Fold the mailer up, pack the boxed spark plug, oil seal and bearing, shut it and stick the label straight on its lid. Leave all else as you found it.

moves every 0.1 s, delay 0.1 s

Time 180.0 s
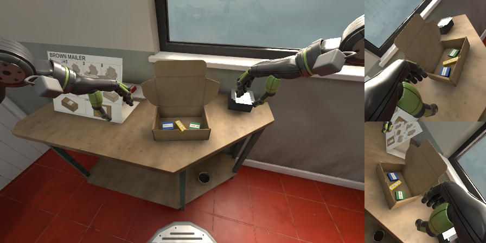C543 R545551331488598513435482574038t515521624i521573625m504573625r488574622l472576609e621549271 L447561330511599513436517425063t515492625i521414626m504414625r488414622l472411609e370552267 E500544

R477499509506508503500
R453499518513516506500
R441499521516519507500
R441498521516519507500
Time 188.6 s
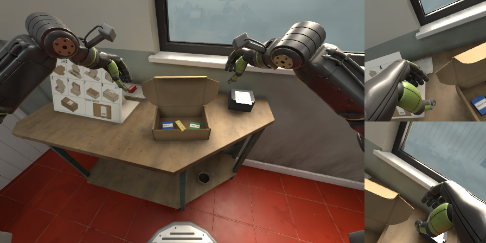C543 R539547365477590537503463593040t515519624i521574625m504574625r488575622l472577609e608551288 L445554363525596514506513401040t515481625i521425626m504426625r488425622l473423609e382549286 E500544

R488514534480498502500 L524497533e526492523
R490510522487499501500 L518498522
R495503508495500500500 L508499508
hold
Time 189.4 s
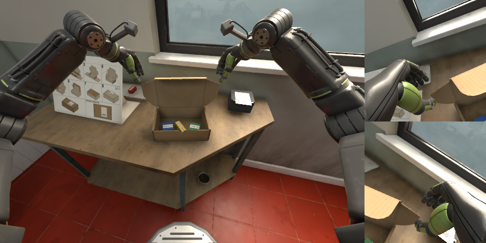C543 R535553376474596513502487599040t515519624i521574625m504574625r488575622l472577609e595548299 L453554375525596514506513401040t515481625i521425626m504426625r488425622l473423609e394547296 E500544

R499500500 L500500500
L500499500
hold
hold
R494513501497500500500t500502500i500498500m500498500r500497500l500497500 L507512500497500500500t500497500i500503500m500503500r500502500l500503500
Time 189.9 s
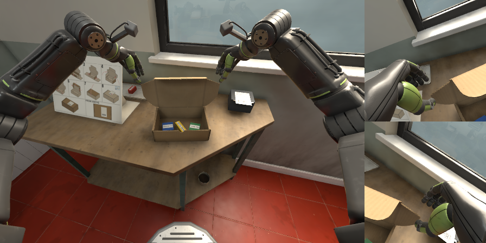C543 R535553376474596513502487599040t515519624i521574625m504574625r488575622l472577609e595548299 L453555375525596514506513401040t515481625i521425626m504426625r488425622l473423609e394547296 E500544

R488526503494499500500t500505500r500494500l500494500 L513525502494499499500t501493499i500504499m500502499r500506500l500506500
R487530504495499500500t501518497i499491499m500495499 L513530503495499500500t500495500i500506500m500505500r500505500l500505500
R491524502t500504500i500496500m500495500 L508524501t501488498i500507499m500503499r500504500l500504500
R495513498t501506499i500496500m500497500 L505513498500500500500t502477493i500512497m501507498
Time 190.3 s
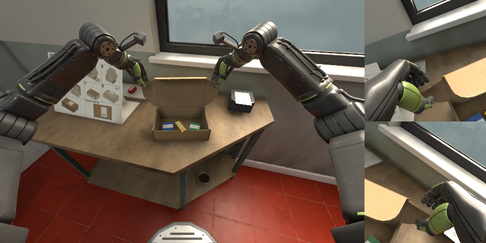C543 R531562378474596507501493600032t515525624i521571625m504572625r488570622l472572609e592552300 L457564376525596509507507400031t515476624i521429625m504429625r488429622l473428609e396550298 E500544

R499503497500500500500t501515495i500491498m500494499 Lt500496499i500503499m500502500l500501500
Rt500503500i500498500m500499500 Lt499508502i500497501m500500501
Rt499499502i500497501m500496501r500495500l500495500 Lt498513504i500499502m500502502r500505500l500505500
Rt499489504i500500502m500497501 Lt499507502m500504500
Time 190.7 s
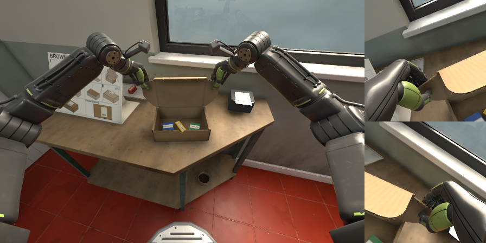C543 R530566378474596507501493600012t516538621i521562624m504566624r488569622l472571609e592554301 L458567376525596509507507400017t516466622i521435624m504433625r488431622l473429609e396552298 E500544

Ri500497500m500495500r500494500l500495500 Li500504500m500505500r500505500l500505500
Ri500494500m500494500r500494500l500495500 Li500505500m500506500r500505500l500505500
Rt500498500i500494500m500495500r500494500l500495500 Li500505500r500505500l500505500
Ri500495500m500495500r500494500l500495500 Li500505500m500505500r500505500l500505500
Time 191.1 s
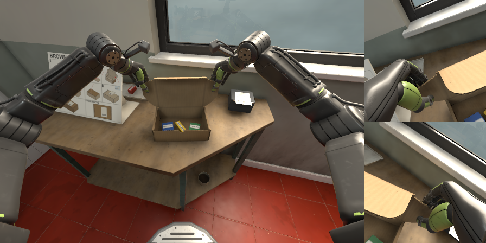C543 R530566378474596507501493600019t515528625i521561625m504562625r488562622l472565609e592554301 L458567376525596509507507400020t515473624i521438625m504437625r488437622l473435609e396552298 E500544

Ri500494500m500494500r500494500l500495500 Li500505500m500506500r500505500l500505500
Ri500494500m500494500r500494500l500495500 Li500505500m500506500r500505500l500505500
Ri500494500m500494500r500494500l501495500 Li500505500m500506500r500505500l500505500
Rt501507499i500497499m500498499l501494500 Li500506500m500505500r500505500l500505500
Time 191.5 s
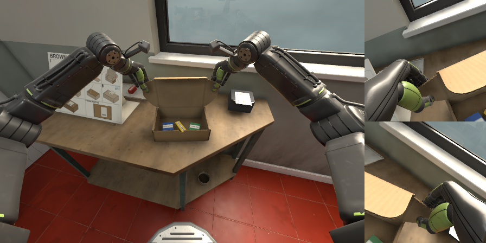C543 R530566378474596507501493600013t515527625i521554626m504555626r488555622l472559609e592554301 L458567376525596509507507400014t515473624i521444626m504444626r488443622l472442609e396552298 E500544

Rt502521495i499491496m501496498 Lt501488497i500505498m500503498r500505500l500504500
Rt500507500i500499499m500498500 L500499499t503473491i499512494m500506496
Rt499500500i500501500m500501500r500499500l500498500 Lt505461483i499518490m501510494
Rt501514495i499491496m500498498r500496500l500496500 Lt505465482i499519490m501510495r500504500l500504500
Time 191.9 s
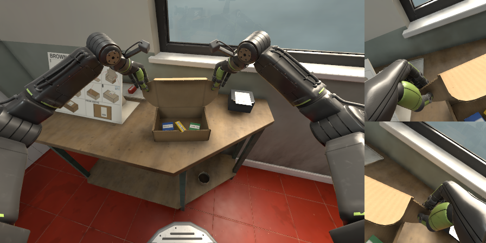C543 R530566378474596507501493600000t515534624i520548625m504550624r488551622l473553609e592554301 L458567376525596509507507400000t516465623i520451624m504449624r488449622l472447609e396552298 E500544

Rt504530486i498483492m501494496 Lt504467483r501507497l500504500
Rt505539479i498479489m501490495 Li499521489m500512494r501508496
Rt505537480m500493497r501493496 Lr501508496
R500498499t505537480i497477487m500492496r502492496 Lr501505497
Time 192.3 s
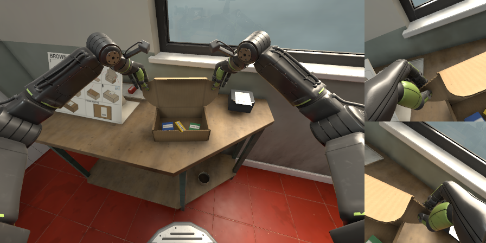C543 R530566378474596507501493600000t515536623i521547625m505549623r487549623l473549609e592554301 L458567376525596509506507400000t516462622i520450624m506450624r488451622l472451609e396552298 E500544

Rt505536481
Rr502494497
Rr501495497
hold
hold
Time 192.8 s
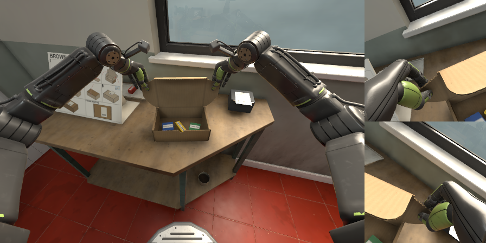C543 R530566378474596507501493600000t516536623i521547625m505548623r488548622l473549609e592554300 L458567376525596509507507400000t517462623i521451624m508451624r488452621l473451609e396552298 E500544

R500498498
R500497498 L501498498
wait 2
Lt503467482m497512493r500503499
R499498499
R499498497500504500500
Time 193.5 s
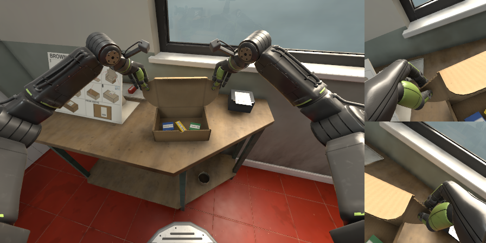C543 R530566377474596507501493600000t516536623i521548625m505548623r488548622l473549609e592554300 L458567376525596509506507400000t517462623i521451624m507451624r488452621l473451609e396552298 E500544

R500498493499512502500 Lm499511494r501505498
R500498490499518503500
R500498490499520504500
R498498490499520505500
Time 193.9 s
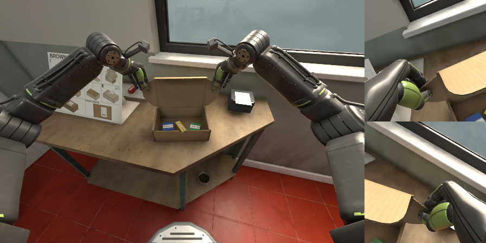C543 R530565375473596510516495599000t516536623i521547625m505548623r488548622l473549609e592553300 L458567376525596509506507400000t516462622i521450624m506451624r487452621l473451609e396552298 E500544

R496499490499520506500e495498503
R495499490499520506500e493497504
R494498490500520507500r501496498e491500505
R492498491501520507500e489501506
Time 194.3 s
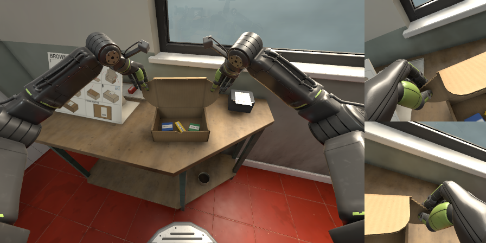C543 R529566372470594517544498590000t515536623i521547625m505548623r488547621l473549609e590553301 L458567376525596509507507400000t516462622i521450624m506451624r487452622l473451609e396552298 E500544

R491499491501520507500e487499507
R492498493501516505500t503521491i498486493m500496498r500499500
R494498496501508503500t500502499i500498499m500499500r500501500
Rt499498500i500501500m500502500r500503501l500502500
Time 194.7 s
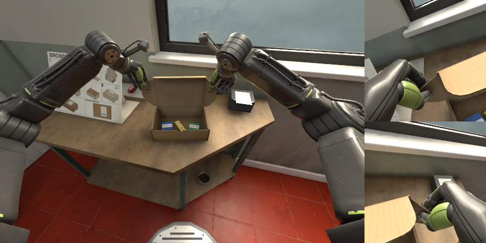C543 R527565369468591526567502574000t516536623i521549625m505547622r488546620l473549609e586552304 L458566376525596509507507400000t516462622i521450624m506451624r487452622l473451609e396552298 E500544

Rt499496500i499503500m500505501r500505500l500504500
Rt499491500i499510499m500513501r500515501l500511500
Rt500489501i500517499m500513501r499519502l499515500
Rt500495501i499516500m500514502r500515500
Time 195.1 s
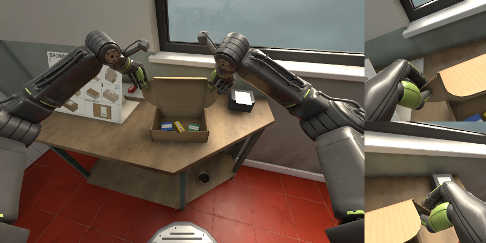C543 R526564369467590527569503573006t515532623i521553625m504553623r488553621l473553609e586552304 L458566376525596509506507400000t516462622i521450624m506451624r487452622l473451609e396552298 E500544

Ri500508501m500508502r500510499l500508500
Rr500502499l501506500
hold
hold
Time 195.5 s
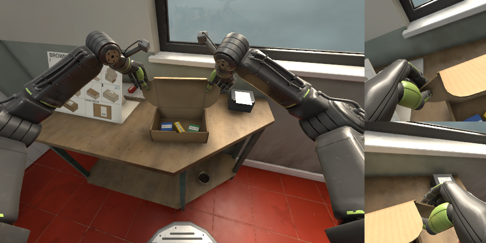C543 R526564369467590527568503573025t515527624i521567626m504566625r488569621l472566609e586552304 L458566376525596509506507400000t516462622i521450624m506451624r487452622l473451609e397552298 E500544

Rr500499500 Lm499511493r501506497
hold
hold
Lm498513492r502506497
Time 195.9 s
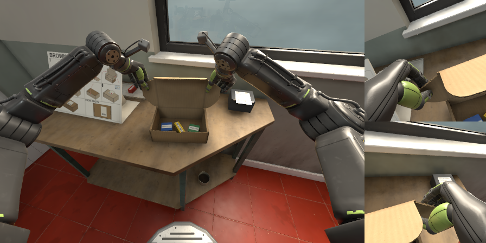C543 R526564369467590527568503573025t515527624i521567626m504566625r488568621l473569609e586552304 L458566376525596509506507400000t517462623i521451624m507451624r487452621l473451609e397552298 E500544

R501499499500499500500t500496500i500504500m500505500r500504500l500505500
R507499502496491499500t500492500i500508500m500508500r500507500l500508500
R514500505492483498500t500496500i500504500m500504500r500504500l500504500 Lt503467482m500510494r501505498
R518500506493481496500t500488500i500512500m500512500r500512500l500509500 Lm501508495
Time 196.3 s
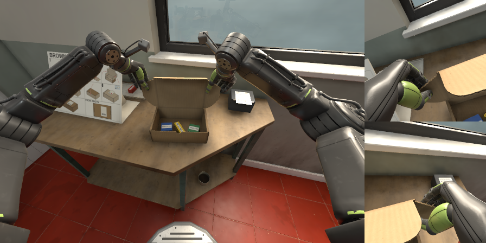C543 R527565370467591523564504576032t515524624i521570626m504570626r488571621l473573609e587552303 L458566376525596509506507400000t516462623i521451624m504451624r488453621l473451609e397552298 E500544

R518499505497481494500t500490500 Lm500510494
R518496503504484492500 Lt502467482m498513492
R518495501512487490500l500505500
R517495502517489489500
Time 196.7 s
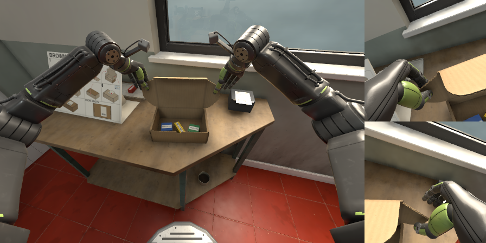C543 R534564372471595511542503591054t515513624i521581626m504582626r488582621l473582609e593552300 L458566376525596509506507400000t517462623i521451624m507451624r487453622l473451609e396552298 E500544

R516496503519490489500 Lm499512493r502506497
R512498505519490489500
R508499508520490490500 Lm500511494
R503499510520491492500 Li498521488m500509494r501505497
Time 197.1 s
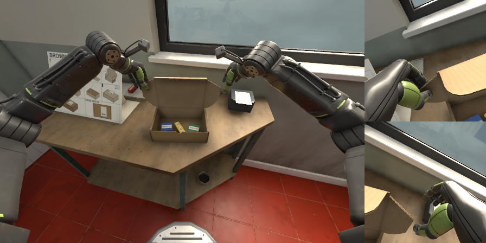C543 R541563374484593533525472593056t515511624i521582626m504582626r488583621l473585609e601555294 L458566376525596509506507400000t516462623i521451624m505451624r488452622l473451609e396552298 E500544

R498501511518492494500e507510492
R491502511514494496500e502508497 Lm502506497r500504498
R487502510510496498500
R485502504506498499500
